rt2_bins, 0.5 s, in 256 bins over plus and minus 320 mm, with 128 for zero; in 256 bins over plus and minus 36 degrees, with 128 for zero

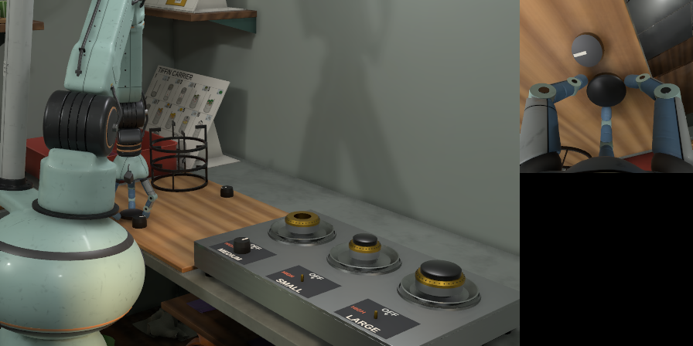R 223 283 30, 0 0 -100, -50 87 0, 61, tips 0 -39 146, 33 19 146, -33 19 146. Base. Camera -638 -1339 673, 59 75 -29, 79 -61 1

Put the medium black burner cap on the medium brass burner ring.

0 128 128 127 128 128 128 184 128 136 125 118 122 124 138 122 124 128 128 128
